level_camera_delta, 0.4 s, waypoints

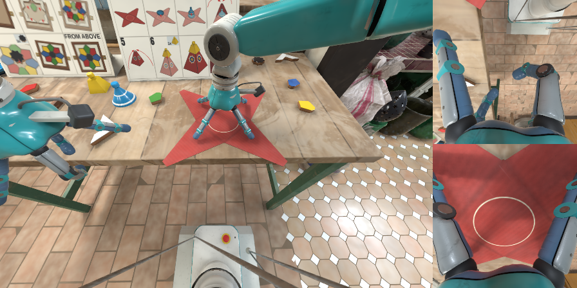R 19 322 310, 0 100 0, -71 0 -71, 126, tips 0 -104 101, 104 0 100, 0 104 100, -104 0 100. L -242 222 119, -1 100 0, 72 0 -70, 36, tips 0 25 111, 95 0 110, 0 -25 111, -95 0 110. Base. Head 0 55. Camera 1139, 0 82 57, 100 0 0

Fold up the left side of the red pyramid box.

R499512499500500500500t500498497i501500498m500501499r499500499 L500500501500500500501t500500500i502500498m500500500r498500498 B500500500 E500500
